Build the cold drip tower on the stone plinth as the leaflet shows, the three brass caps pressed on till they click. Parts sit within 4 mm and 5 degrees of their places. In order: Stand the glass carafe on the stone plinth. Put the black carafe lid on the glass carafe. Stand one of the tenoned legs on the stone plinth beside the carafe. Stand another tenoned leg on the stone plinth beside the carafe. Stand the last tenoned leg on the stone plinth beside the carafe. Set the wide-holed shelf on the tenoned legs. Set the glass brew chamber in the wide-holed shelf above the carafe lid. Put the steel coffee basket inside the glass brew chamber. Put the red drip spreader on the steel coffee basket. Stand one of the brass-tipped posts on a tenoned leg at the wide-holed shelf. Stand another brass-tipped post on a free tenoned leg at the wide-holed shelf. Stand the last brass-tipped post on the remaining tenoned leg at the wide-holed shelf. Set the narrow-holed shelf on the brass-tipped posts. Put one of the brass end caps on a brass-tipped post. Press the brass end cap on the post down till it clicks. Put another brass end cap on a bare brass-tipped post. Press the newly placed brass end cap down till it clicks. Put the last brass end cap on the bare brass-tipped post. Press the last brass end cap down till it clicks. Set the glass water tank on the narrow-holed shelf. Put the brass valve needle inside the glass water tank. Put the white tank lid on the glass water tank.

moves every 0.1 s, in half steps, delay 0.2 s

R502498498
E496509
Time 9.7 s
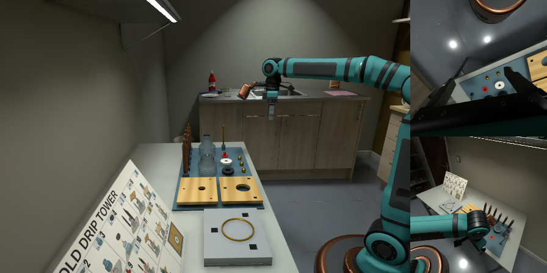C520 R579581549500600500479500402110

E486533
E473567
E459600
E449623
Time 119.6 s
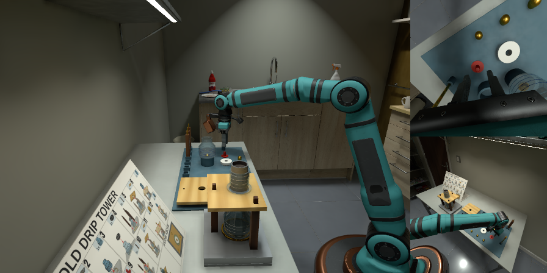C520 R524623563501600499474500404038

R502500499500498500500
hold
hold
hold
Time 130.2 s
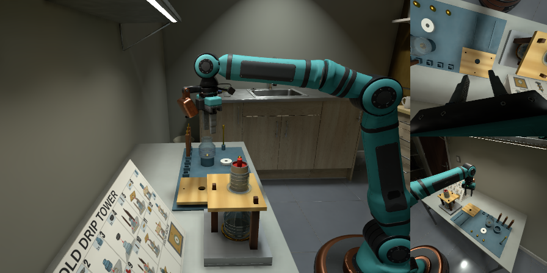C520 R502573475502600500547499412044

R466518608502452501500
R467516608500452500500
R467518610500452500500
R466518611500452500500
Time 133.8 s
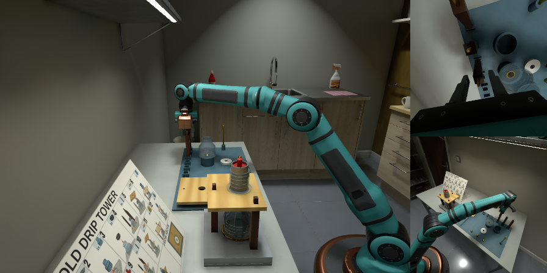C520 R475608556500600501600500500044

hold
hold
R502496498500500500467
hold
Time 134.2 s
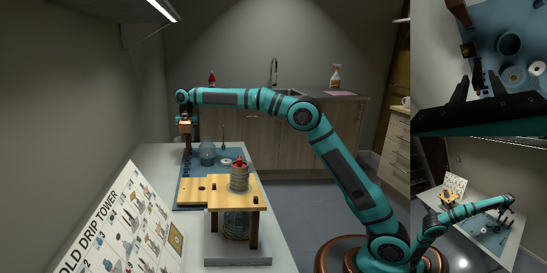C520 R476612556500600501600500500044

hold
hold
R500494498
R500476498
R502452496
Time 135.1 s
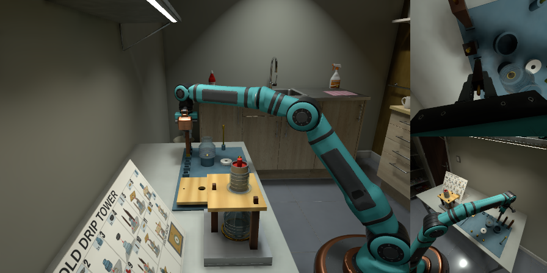C520 R475606556500600500600500500019

R522378438
R530388420
R535406400
R541424386
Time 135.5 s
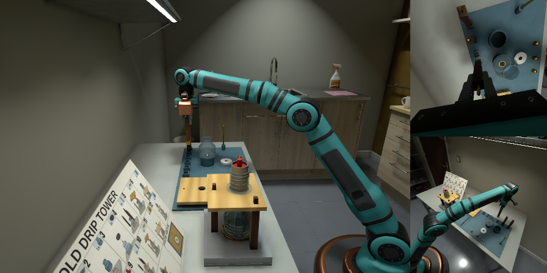C520 R477587551500600500600500500019

R543442376
R545452370
R547460370
R547462370
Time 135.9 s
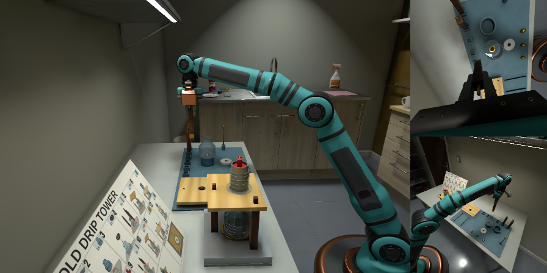C520 R483573533500600501600500500019

R547462368
R547462368
R547462368
R547462368
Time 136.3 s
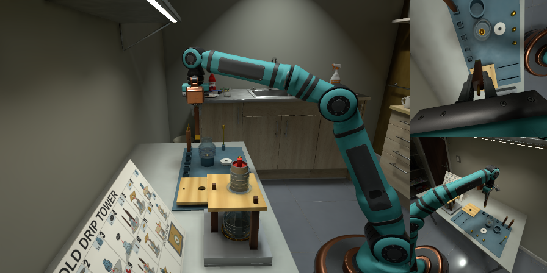C520 R491567511500600501600500500019

R547462368
R547464370500498500500
R547464370
R548462370
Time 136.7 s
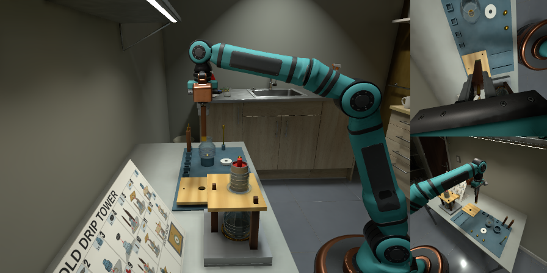C520 R498561489500600501600500500019

R548462370
R548462370
R548462370
R546464370
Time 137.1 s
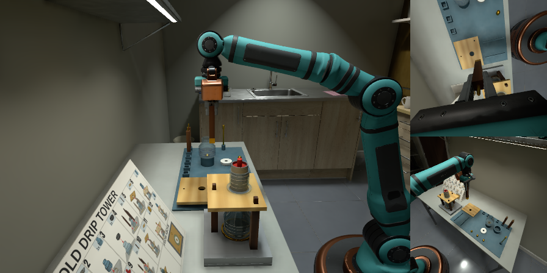C520 R506555467500600502600500500019

R546464370
R548462370
R548462372
R546462372
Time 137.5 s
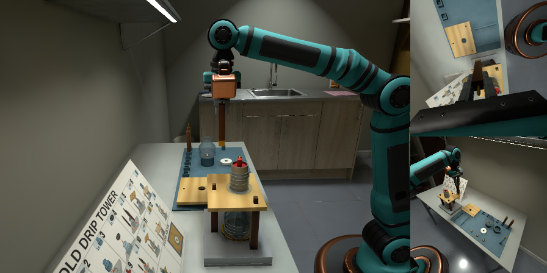C520 R513550445500600502600500500019

R546464370500500500500
R548470370
R548486370
R546506376
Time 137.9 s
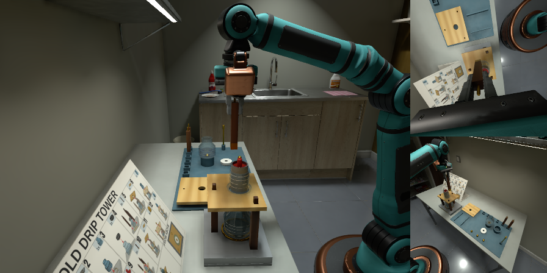C520 R521544424500600502600500500019

R540542392
R534572410
R524592438
R516594464
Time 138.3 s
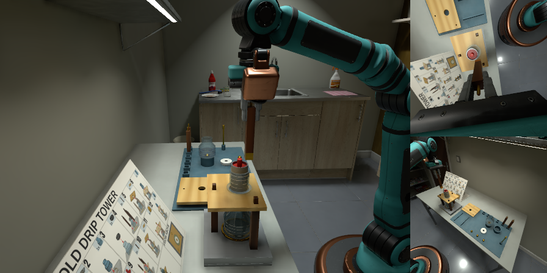C520 R528544403500600502600500500019

R508580484
R504558496
R504532500
hold
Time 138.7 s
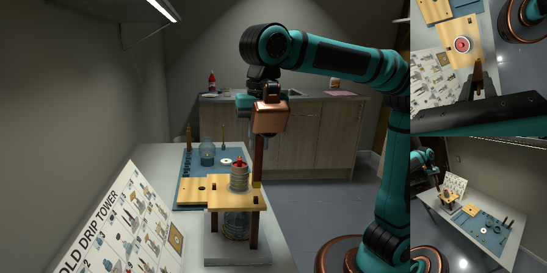C520 R531560394500600502600500500019

hold
hold
hold
hold
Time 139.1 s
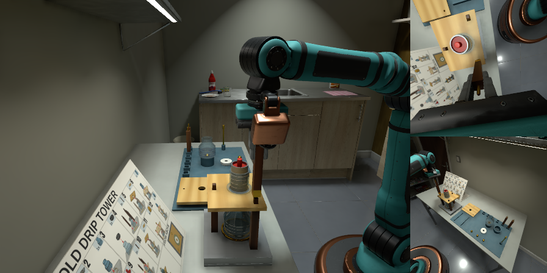C520 R531564394500600502600500500019

hold
R502498504
hold
hold
R504496504
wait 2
R502498502
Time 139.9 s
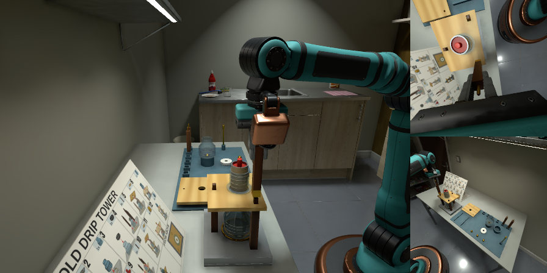C520 R531564394500600502600500500019

R502502502498500500500
R502506502
R502508502
R504508502498500500500
R504510502
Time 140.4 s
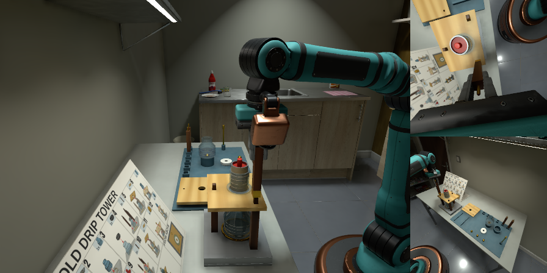C520 R531565394500600501600500500019

R504510502
R502510502
R502510500
R502510500
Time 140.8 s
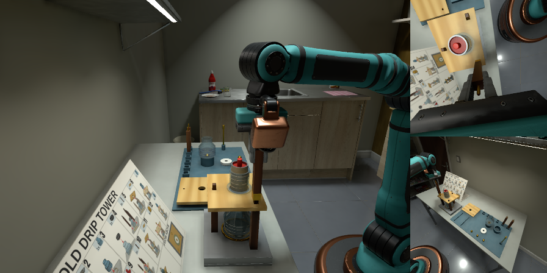C520 R532567394500600500600500500019

R502510502
R502506502
hold
hold
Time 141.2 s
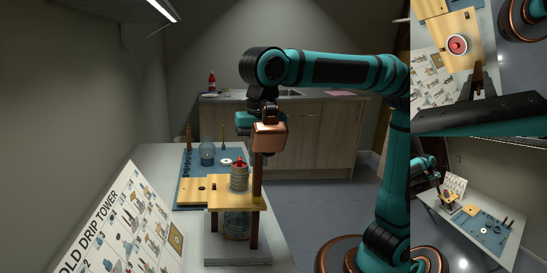C520 R531569394501600500600499500019

hold
R504498502500500500518
hold
hold
hold
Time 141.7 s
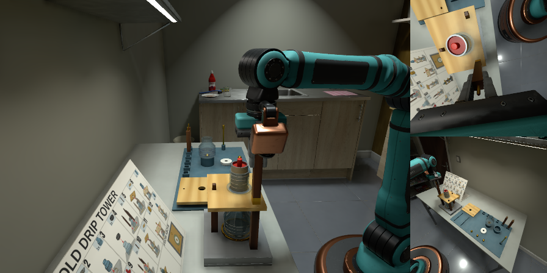C520 R531570394501600500600499500021

R502486502
R502464502
R502436502
R502410502
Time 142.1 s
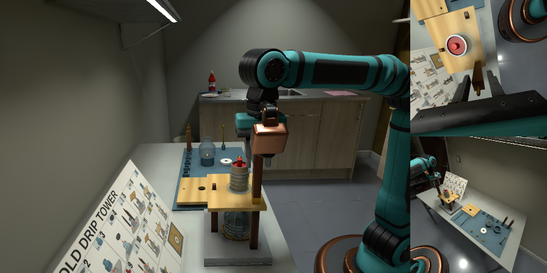C520 R532570394501600500600499500037

R500400510
R494406528
R486430556
R476460590
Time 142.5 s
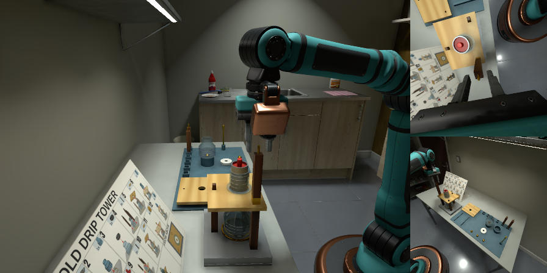C520 R531558395501600500600499500037

R468488616
R464508630
R462520634
R462528634
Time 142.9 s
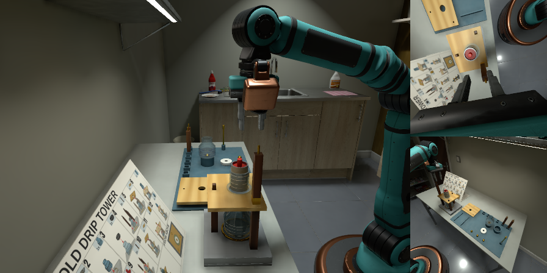C520 R527549407501600500600499500037

R462530634
R462530634
R462530634502500502507
R462528634
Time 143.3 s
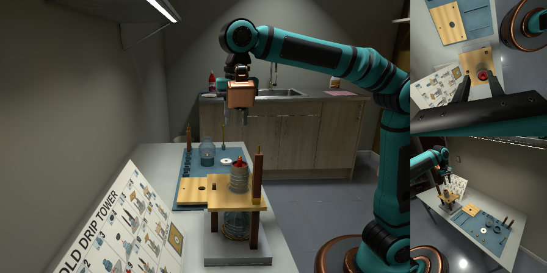C520 R521553429501600500600499500037

R460530634
R460530634
R460530634
R461528634
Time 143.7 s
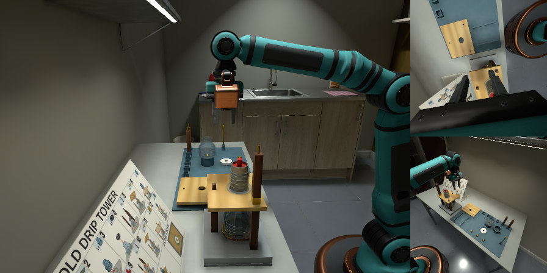C520 R514559451500600500600500500044

R462530634
R461530632
R461530632
R461530632
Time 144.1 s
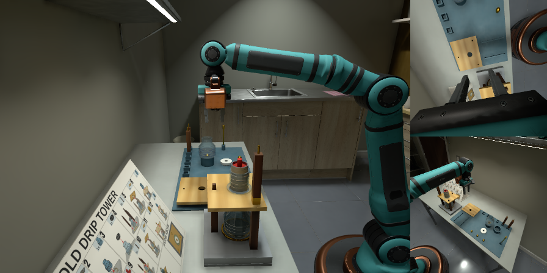C520 R506564473500600500600500500044

R459530632
R459528632
R460530632
R462530632
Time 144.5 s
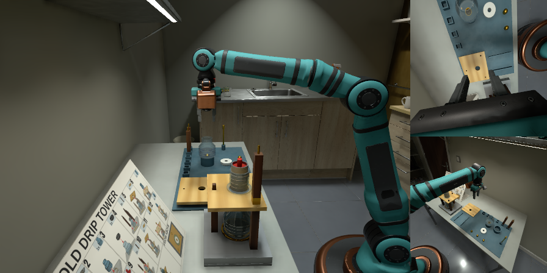C520 R500569496500600500600500500044

R462530632
R461530632
R459530632
R460530630
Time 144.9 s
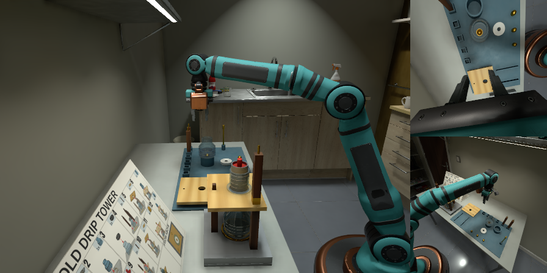C520 R493575518500600500600500501044

R460530630
R461528630
R462530630
R462536628
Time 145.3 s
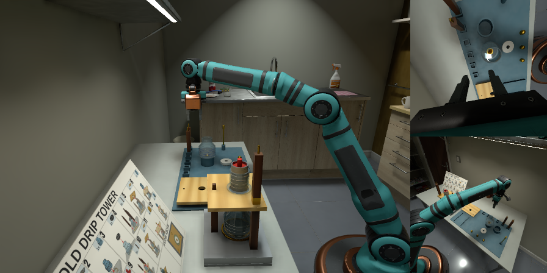C520 R485580540500600500600500500044

R466544618
R470554598
R480554572
R488550542
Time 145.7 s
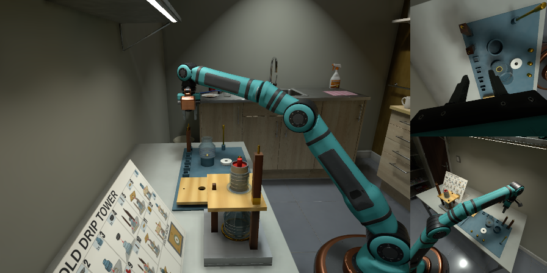C520 R479586562500600500600500500044

R496536520
R500520506
hold
hold
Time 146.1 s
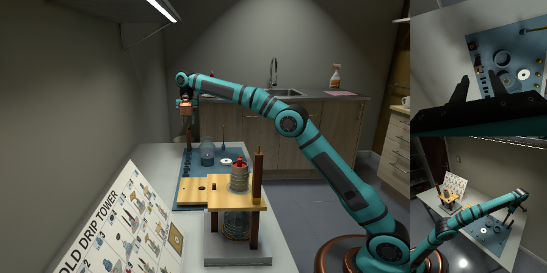C520 R476595572500600500600500500044

hold
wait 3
R500496494
hold
hold
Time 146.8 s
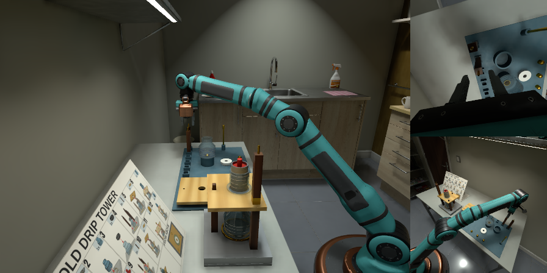C520 R476596572500600501600500500044

hold
R502518496
R502540496
R502564496
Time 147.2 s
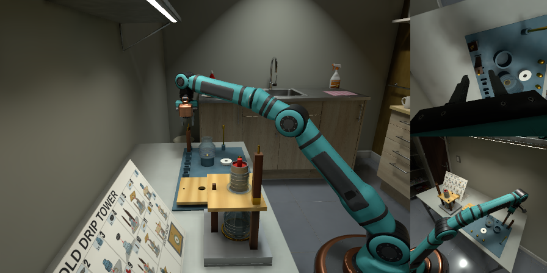C520 R475596572500600501600500500044

R504570498
R504564498
R502550498
R502528498
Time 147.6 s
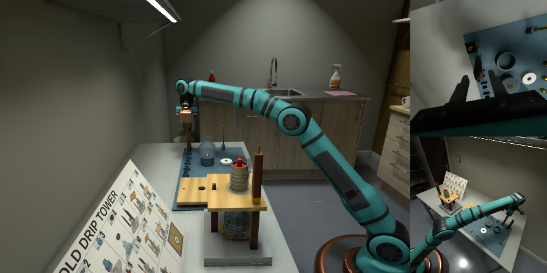C520 R475605571500600501600500500044

R502512498
hold
hold
hold
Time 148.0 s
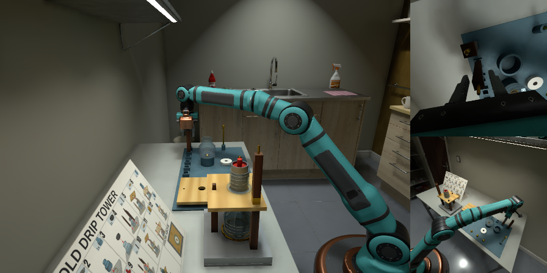C520 R475612572500600501600500500044

R502496498500500500467
hold
hold
hold
hold
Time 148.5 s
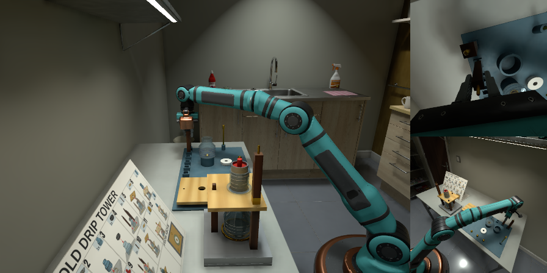C520 R476612572500600500600500500020

hold
R500486496
R500466496
R502440490
R506418476
R512410450
